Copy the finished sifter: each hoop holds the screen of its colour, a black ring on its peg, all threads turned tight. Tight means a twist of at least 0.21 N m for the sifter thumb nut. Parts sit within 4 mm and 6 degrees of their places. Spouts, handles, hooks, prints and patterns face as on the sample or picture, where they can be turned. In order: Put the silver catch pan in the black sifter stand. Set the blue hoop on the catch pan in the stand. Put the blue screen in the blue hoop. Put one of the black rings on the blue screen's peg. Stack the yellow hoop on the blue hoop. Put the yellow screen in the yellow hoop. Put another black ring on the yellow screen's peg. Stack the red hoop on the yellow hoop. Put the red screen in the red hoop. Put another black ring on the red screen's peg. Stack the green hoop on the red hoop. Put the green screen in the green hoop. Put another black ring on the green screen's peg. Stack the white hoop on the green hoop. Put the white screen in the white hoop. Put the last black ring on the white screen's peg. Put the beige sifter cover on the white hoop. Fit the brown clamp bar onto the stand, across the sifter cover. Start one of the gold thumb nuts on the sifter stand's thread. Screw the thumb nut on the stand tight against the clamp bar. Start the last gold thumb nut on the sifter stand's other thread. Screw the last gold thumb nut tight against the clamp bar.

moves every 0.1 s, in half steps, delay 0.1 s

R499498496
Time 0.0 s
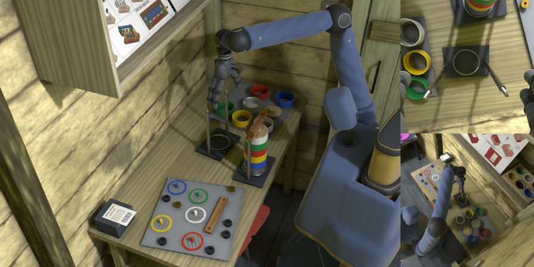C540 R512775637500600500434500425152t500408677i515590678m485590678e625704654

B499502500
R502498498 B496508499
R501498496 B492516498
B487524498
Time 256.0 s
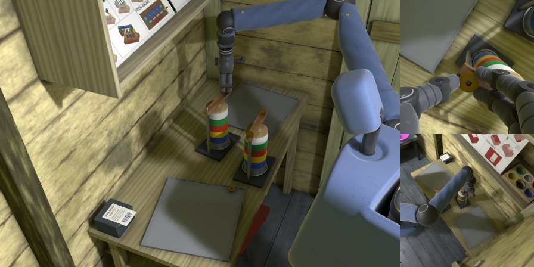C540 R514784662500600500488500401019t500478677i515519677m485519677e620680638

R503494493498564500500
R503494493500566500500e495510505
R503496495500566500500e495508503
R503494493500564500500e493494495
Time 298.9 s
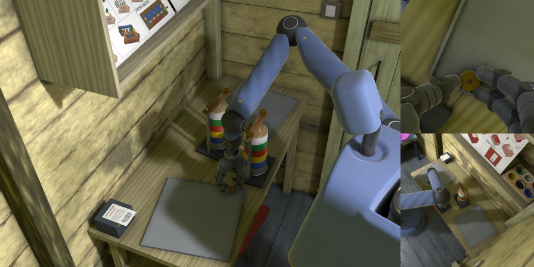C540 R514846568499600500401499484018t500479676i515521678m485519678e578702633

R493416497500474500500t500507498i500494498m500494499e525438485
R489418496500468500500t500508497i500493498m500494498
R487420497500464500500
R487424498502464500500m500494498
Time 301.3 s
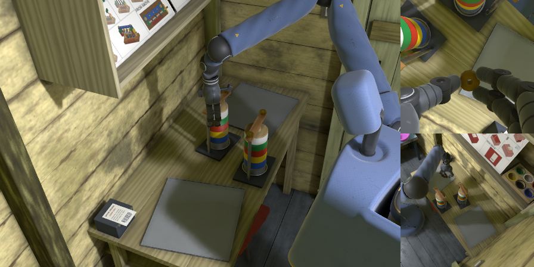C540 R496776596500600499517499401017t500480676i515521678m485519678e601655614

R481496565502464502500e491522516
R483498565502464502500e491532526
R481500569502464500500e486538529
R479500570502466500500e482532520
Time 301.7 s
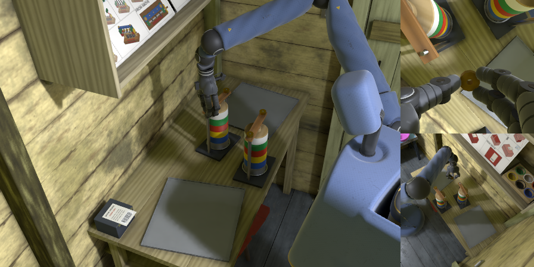C540 R492776611500600499544499410017t500480676i515521678m485519678e599658616

R482502561502472500500
R485500548502478502500
R493506526502484502500
R498512509502490500500e491522514
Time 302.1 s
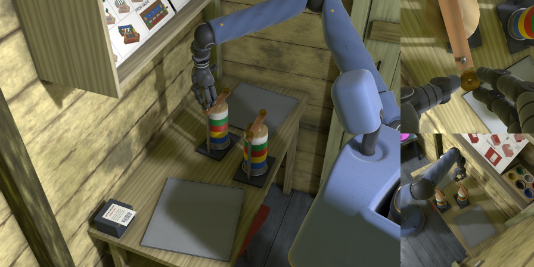C540 R488777625500600499563499422017t500480676i515521678m485519678e596662618

hold
hold
hold
R501496496
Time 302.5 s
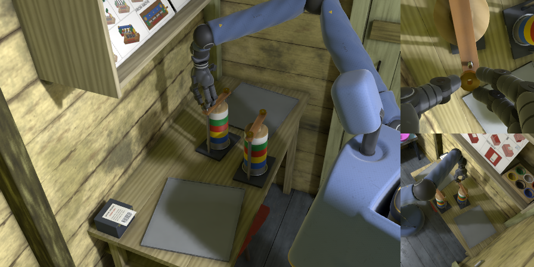C540 R488779627500600499566499425017t500480676i515521678m485519678e595664620

R502498498
R504498501
R507498505502500498500t500507498i500492497
R507498505501500496500
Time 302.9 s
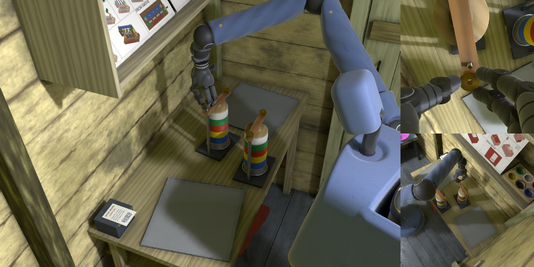C540 R488779627500600499566499425017t500480676i515521678m485519678e596664620

R507498503501500496500
R507500503501500496500
R506500501501500496500
R504500499503500495500
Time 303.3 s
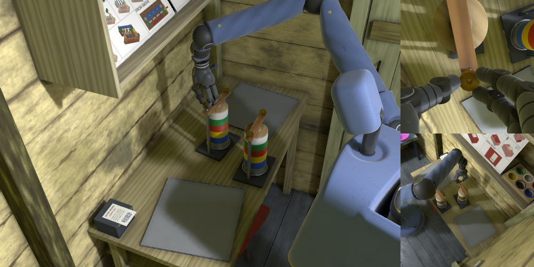C540 R490779629504600500566498425017t500479676i515520677m485518678e594664619

R502498500503500495500
R502500498501500496500
R502502498
R502506498
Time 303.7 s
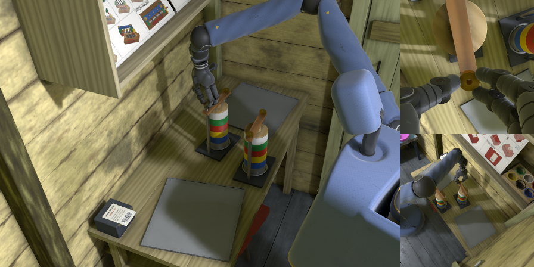C540 R491780629507600501566496425017t500479676i515520677m485518678e592663618

R500506498
R499506496
R501496496
R499496496
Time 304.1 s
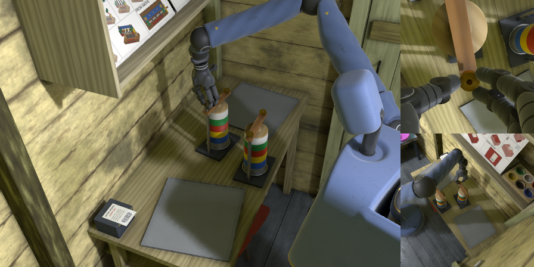C540 R491781629507600501566496425017t500479676i515520677m485518677e591664618

hold
hold
hold
hold
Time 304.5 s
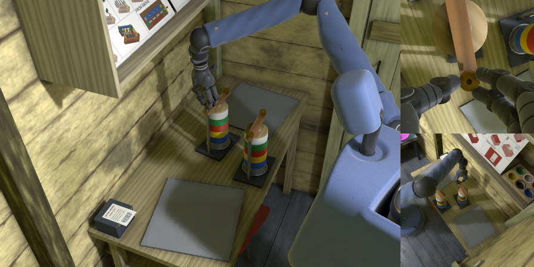C540 R491781629507600501566496425017t500479677i515520677m485518677e591664618

hold
R501496496
R501496494
R501494494
hold
R499500496
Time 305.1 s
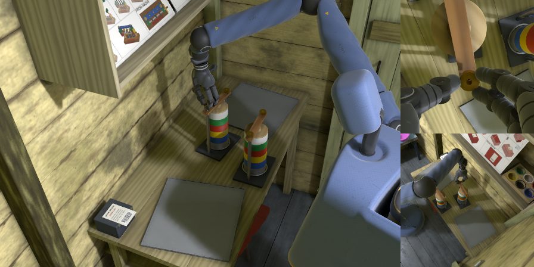C540 R491781629507600501566496425017t500479677i515520677m485518677e592664618

R499506496
R500508498
R502508498
R501506496
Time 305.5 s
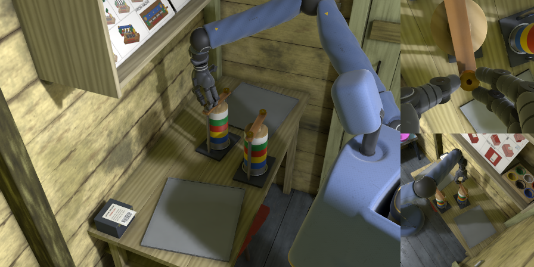C540 R491782629507600501566496425017t500479677i515520677m485518677e591665618

R501506496
R501508496t500509497i500494498m500496499
R501506496
R501496496
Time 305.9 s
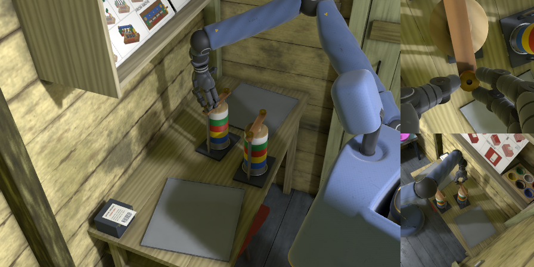C540 R491784629507600501566496425017t500479676i515520677m485518677e591666619

hold
hold
hold
hold
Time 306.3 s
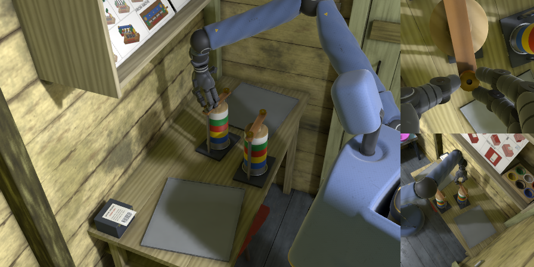C540 R491783629507600501566496425017t500479676i515520677m485518678e591666619

hold
R501498496500498500500t500504499i500497499m500498499
Rt500501500i500499500m500499500
R501498496500498500500t500498500i500502500m500502500
Rt500497500i500503500m500503500
R502498498498500502500t500496500i500504500m500505500
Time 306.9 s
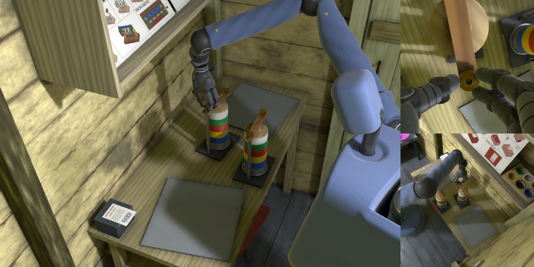C540 R491783629507600501567496426019t500478677i515521678m485518678e591665619

R502498498499502506500t500495500i500505500m500507500
R504498497498502509500i500503500
R504498497498500509500
R502500498499500506500
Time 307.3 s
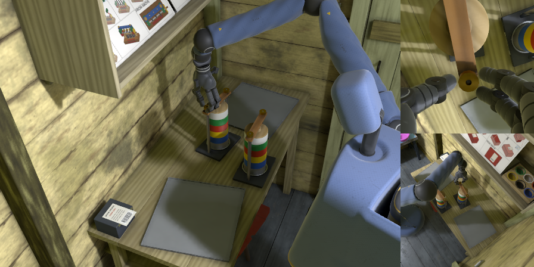C540 R491784629503600500566498425030t500473677i515526678m485525678e595667622

hold
hold
hold
hold
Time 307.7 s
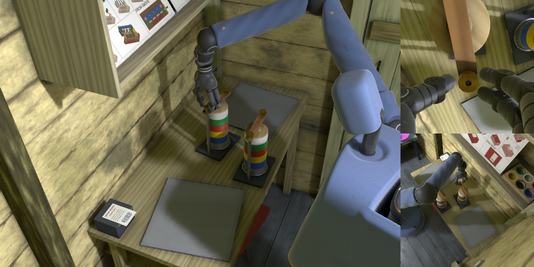C540 R491784629500600500566500425032t500472677i515526678m485526678e598667623

hold
hold
Rt500505500i500497501m500497501
R499498496t500506500i500496501m500496501
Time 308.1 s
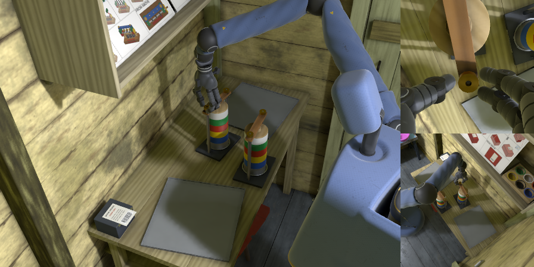C540 R491784629500600500566500425032t500472677i515526678m485526678e598667623

Ri500496500m500495500
Rt500506500i500494500m500494500
Rt500501500i500494500m500494500
Ri500495500m500494500
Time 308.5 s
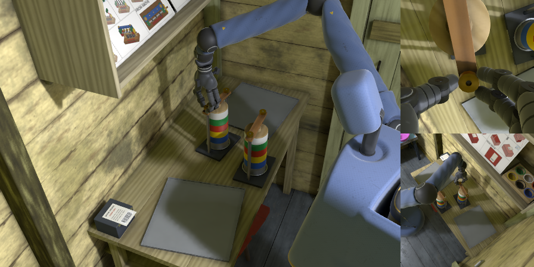C540 R491784629500600500566500425022t500477677i515522678m485521678e598667623

Rt500502499i500498499m500499499
Rt500507498i500497499m500498499
Rt500510497i500495498m500496498
Rt500512496i500493497m500493497
Ri500492497
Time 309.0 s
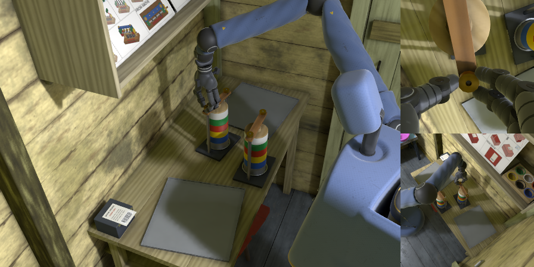C540 R491784629500600500566500425018t500478677i515520679m485519678e598667623

Rm500493498
Rm500494498
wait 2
R501496496500522500500
R501496496500548500500
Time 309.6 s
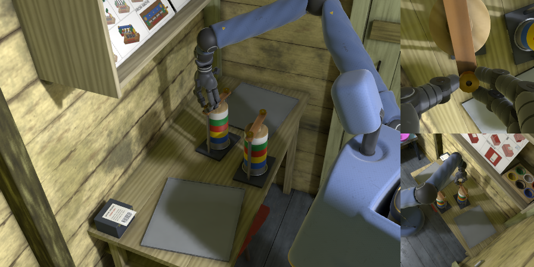C540 R491784629500600500566500425017t500479677i515519678m485518678e598667623

R502496498500570500500
R502496498500588500500
R502496498500596500500
R503496495500596500500
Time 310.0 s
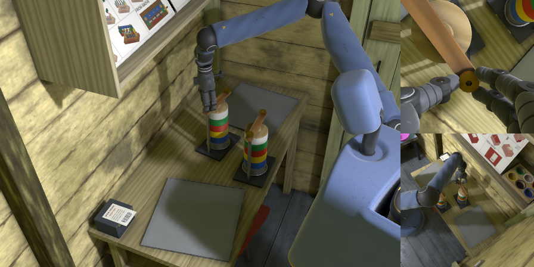C540 R491784629500600500521500402017t500479677i515519678m485518678e599673627

R503498495500596500500
R503498495500594500500e499528516
R503496493500594500500
R503496493500596500500
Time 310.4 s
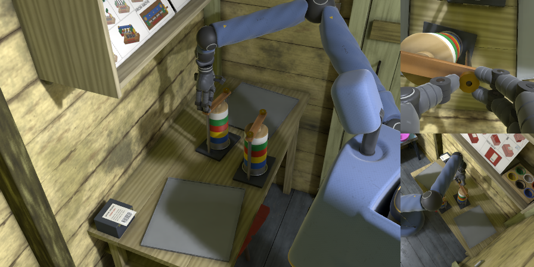C540 R492784629500600500450500413017t500479677i515519678m485518678e600679632

R503498493498596500500e499526515
R503498493498596500500
R502496491500594500500
R500498492500588500500e496520509
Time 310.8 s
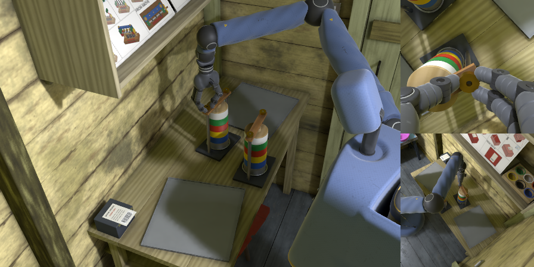C540 R492784629500600500405500470017t500479677i515519678m485518678e600684635

R500496492500584500500e496504501
R500496492500584500500e494506501
R498498492498584500500e496504499
R498496492498582500500t500507497i500494498m500495498e496486491
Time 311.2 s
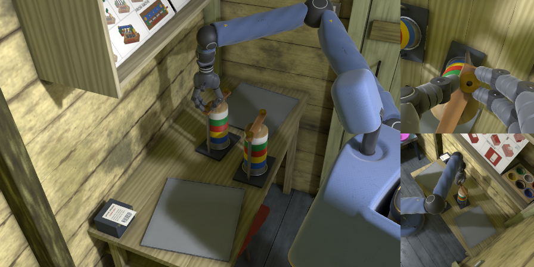C540 R493784629500600501407500536017t500480677i515520678m485518678e600686636

R498496492500568500500t500502499i500498499m500498499e494472483
R499498494500552500500t500499500i500501500m500501500e494468481
R499496494500530500500t500498500i500502500m500502500
R499496496500510500500t500496500i500503500m500503500
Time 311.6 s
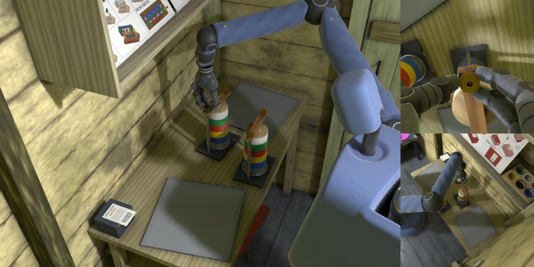C540 R492784628500600500438500578019t500479677i515521678m485520678e600680632

Rt500495500i500504500m500503500
Ri500504500m500505500
Rm500504500
R499498496500484500500t500499500i500501500m500502500e497496496
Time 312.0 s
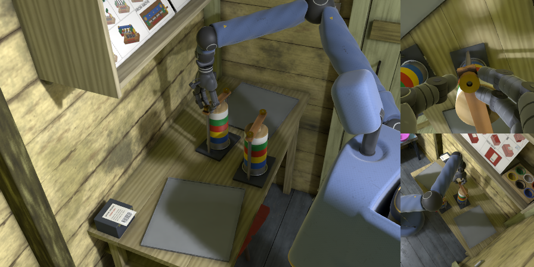C540 R492784628500600500442500581027t500474677i515525678m485523678e599680632

R500498498500460500500
R500496498500436502500e497474484
R500496498500418502500
R502494498502408500500e496474480
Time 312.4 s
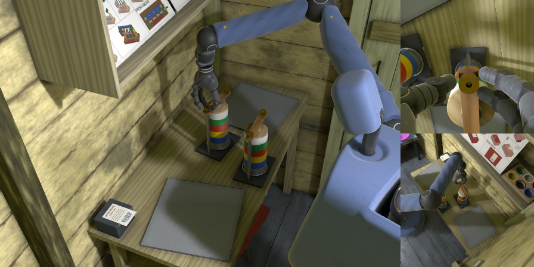C540 R492784628500600500421500561030t500473677i515526678m485526678e600676630

R502496500502404500500
R500496500500402500500e494476481
R500496500500402500500
R500496498502402500500e492474479
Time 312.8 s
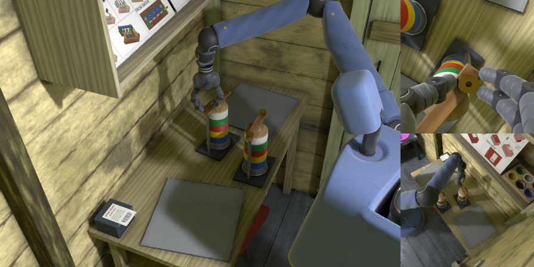C540 R492784629500600500400500493030t500473677i515526678m485526678e599670625

R500496498502402500500
R497496496500402500500e489476476
R497498496500402500500
R500496498500402500500e489474474
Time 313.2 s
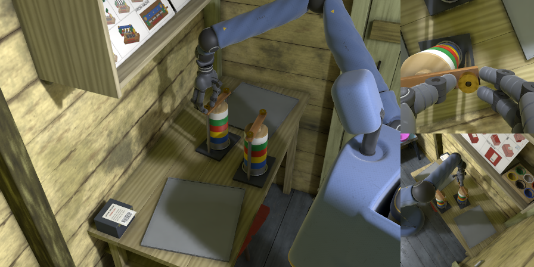C540 R492784629500600500433500426030t500473677i515526678m485526678e598663620

R500496498500402500500
R497496496502402502500e486474470
R497498496502402502500
R497496496500398500500
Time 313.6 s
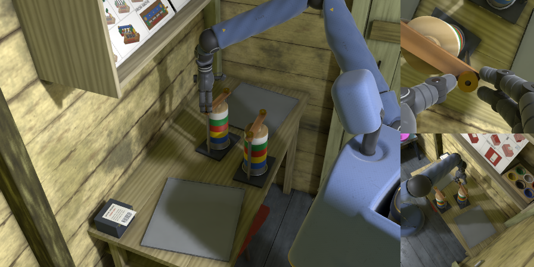C540 R492784629500600500502500400030t500473677i515526678m485526678e596656613

R499496496500400500500e481476465
R499496496500402500500
R499496494502406500500e488488480
R499496494500406502500e493500495
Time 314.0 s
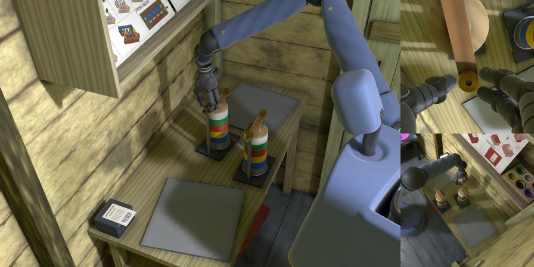C540 R491784629501600499571499430030t500473677i515526678m485526678e592650605

R502498498500406500500e496504503
R502498498500408500500e495506505
R499498494500406500500e495506505
R499498494502406500500e496506503
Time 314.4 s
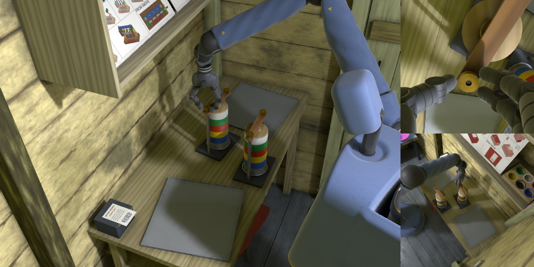C540 R491784629500600500600500494030t500473677i515526678m485526678e592649604

R501498494502406502500e496506503
R501496494500406500500e499504504
R501496496500406500500e497506505
R502498498500408500500t500503500i500497500m500497500e497506505
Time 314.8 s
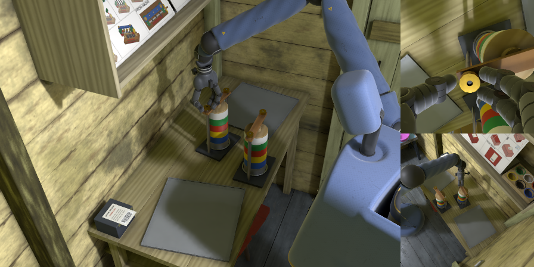C540 R491784628500600500578500562030t500473677i515526678m485526678e592649604

R504498497500406500500t500505500i500494500m500495500e497506505
R503496495500406500500t500505500m500495500e497504505
R501498496502416500500t500505500i500494500m500495500e497506505
R501498496502432500500t500505500i500494500m500495500e495506505
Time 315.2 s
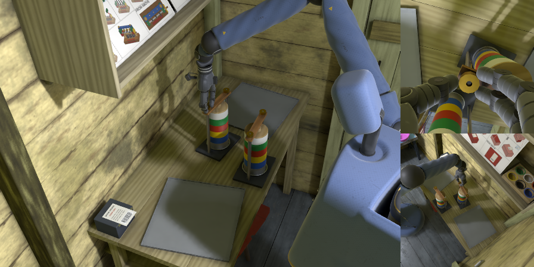C540 R492784628500600500517500598021t500477677i515521678m485522678e593649604

R499498496500462500500t500501500i500498500m500499500e499514515
R499498496500502500500t500504498i500496498m500497498e504528532
R500498498500534500500t500507497i500494497m500494497e511546553
R498498498500554500500t500509496i500492497m500492497e515566573
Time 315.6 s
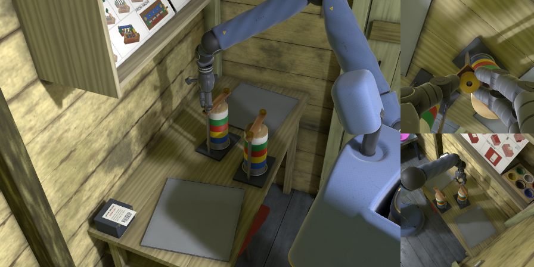C540 R492784628500600500489500599019t500479677i515520679m485521678e594651607

R497498496500564500500e514582579
R500496498500566500500t500509497m500492498e507572564
R500496498500566500500
R499496496500568500500m500493498
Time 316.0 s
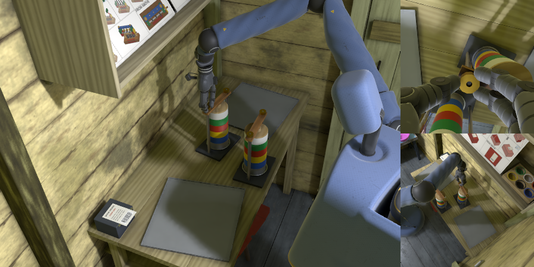C540 R492784628500600500533500594017t500479676i515518678m485519678e598665622

R499496496500568498500
R499496496500566498500
R499496496500564500500
R500496498500566500500e498518511
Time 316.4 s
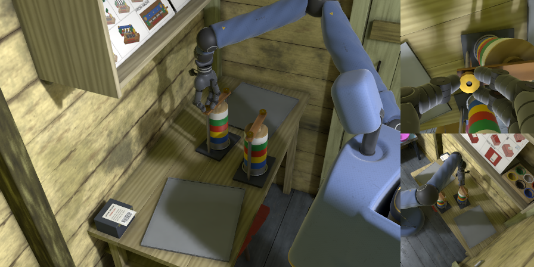C540 R491784628500600500576500565017t500480676i515518678m485519678e598670626

R502496498500566500500e496506501
R499496496500564500500
R499496496500564500500
R502496498500566500500
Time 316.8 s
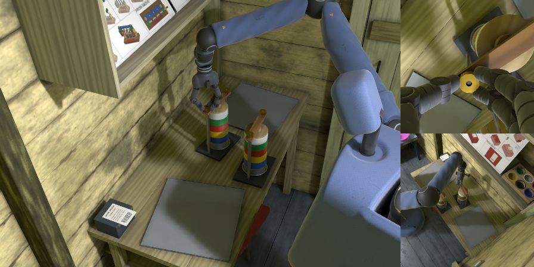C540 R491784629500600500598500521017t500479677i515518678m485519678e598673627

R502496498500566500500e496518511
R501496496500564500500
R501496496500566500500e495496495
R501496496500566500500
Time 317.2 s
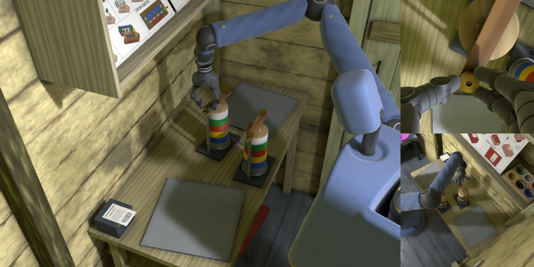C540 R491784629500600500596500470017t500479677i515518678m485519678e599676630

R501496496500566500500e495508503
R501496496500566500500
R501496496500564500500e495496497
R501496496500564500500e495492495
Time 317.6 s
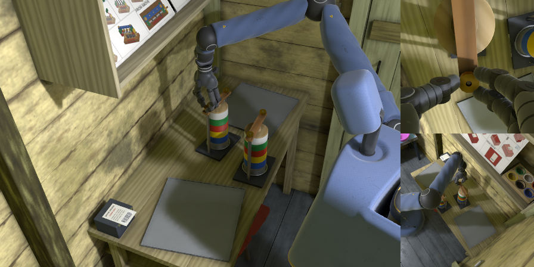C540 R491784629500600500569500427017t500479677i515518678m485519678e599676630

R501496496500566500500
R501496496500566500500e498516509
R501496496500564500500e497496495
R501496496500564500500e497496495
